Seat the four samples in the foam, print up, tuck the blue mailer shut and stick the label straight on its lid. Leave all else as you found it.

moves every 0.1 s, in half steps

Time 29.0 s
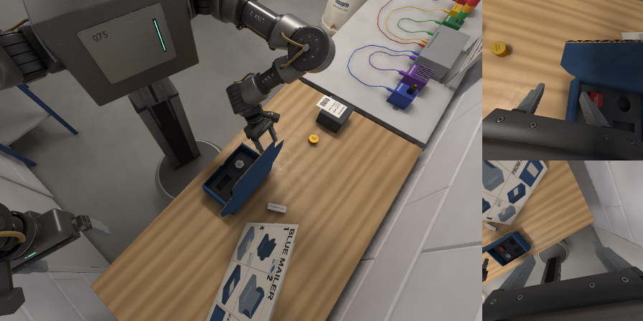C564 R417625263500600500415500447110e363553293 L526706367539585465433500426068e547607383

L594520545500506500500e621522729
L592516536e589522730
L592516533499504501500e552524718
L600518533499506501500e525532711
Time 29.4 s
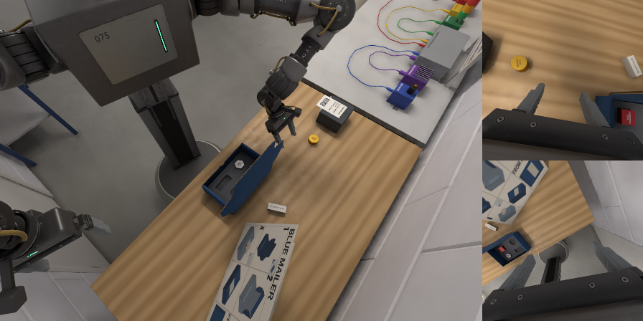C564 R417625264500600500415500447110e363553293 L546711375538585465432501427068e565612427

L614522539497508500500e501532692
L620524542e492516646
L614524539497506500500
L587528526
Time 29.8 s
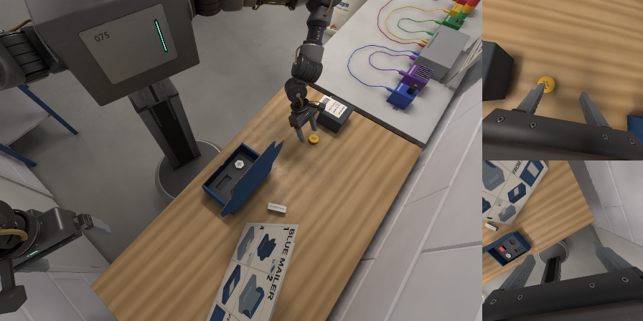C564 R417625264500600500415500447110e363553293 L570716384537585463429501430068e564616457

L556528515497504500500
L525520506
hold
hold
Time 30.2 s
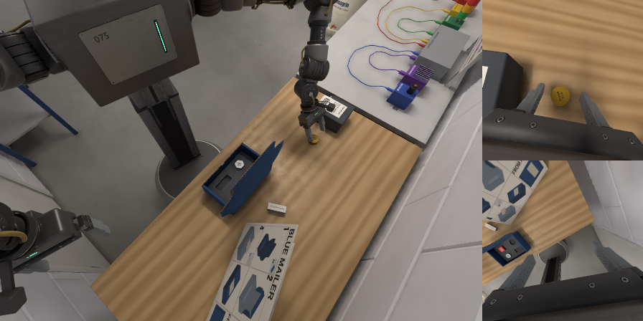C564 R417625264500600500415500447110e363553293 L577720386536585461428500431068e564617460

hold
L500500500
hold
L499502499
L499502499
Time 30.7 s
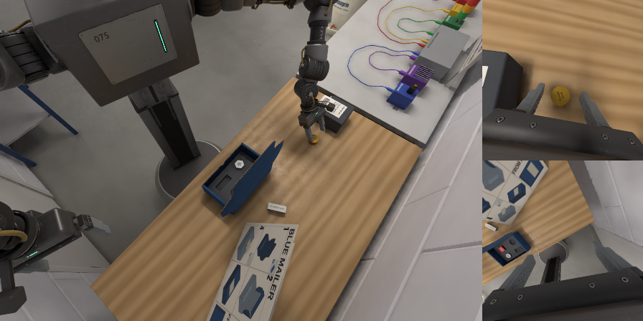C564 R417625264500600500415500447110e363553293 L577720386537585461428500431068e564617460

hold
hold
L500510500
L500522500
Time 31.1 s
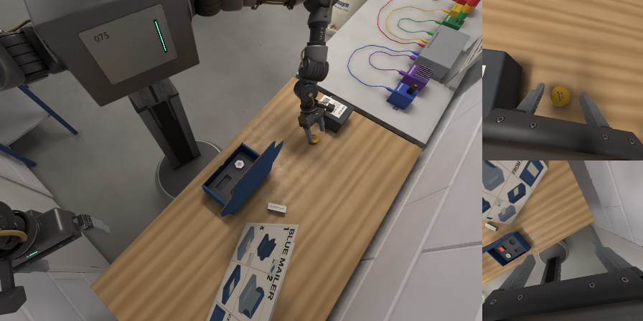C564 R417625264500600500415500447110e363553293 L577722386537585461428500431068e564618459

L500528500
L500528500
L500528500
L499526501
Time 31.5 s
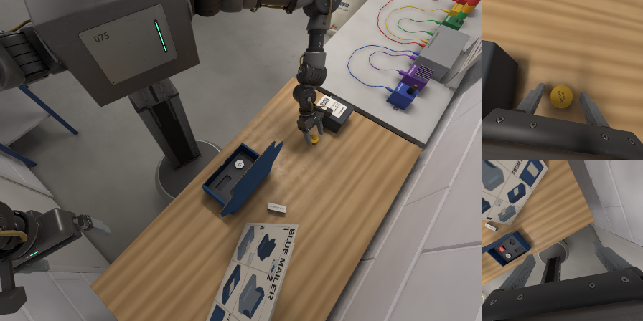C564 R417625264500600500415500447110e363553293 L577728386537585461428500431068e564621457

L499516501
hold
L500500500
L500498500500500500464
hold
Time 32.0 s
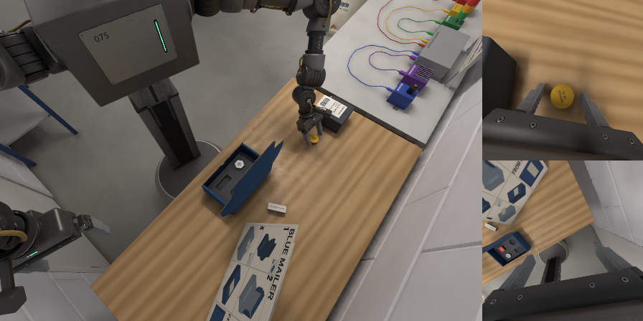C564 R417625264500600500415500447110e363553293 L577729386537585461428500431068e564622456

hold
hold
hold
hold
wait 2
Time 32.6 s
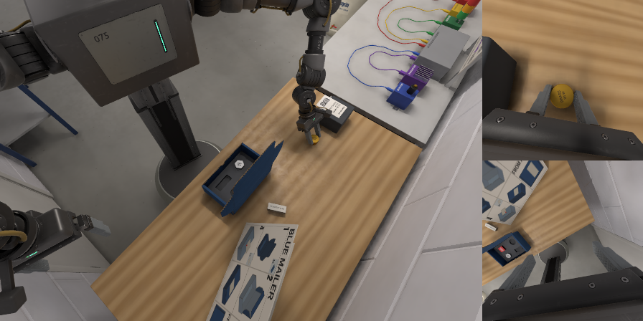C564 R417625264500600500415500447110e363553293 L577729386537585461428500431043e564622456

L494472497
L483444494
L451428481500498500500e504468504
L417430470e506476477
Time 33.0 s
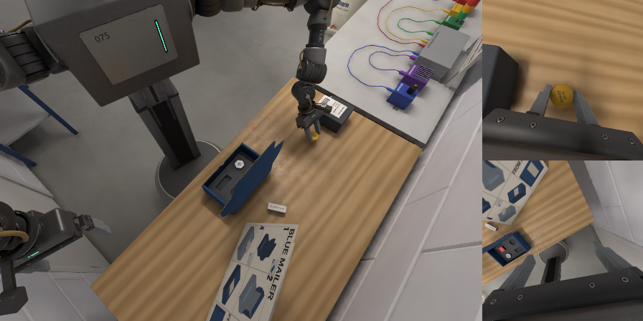C564 R417625264500600500415500447110e363553293 L573721385536585462428500431043e564618458

L387444457500496500500e509490438
L376464454500496500500e506504398
L382476454500496500500e502508368
L393482460e490512347
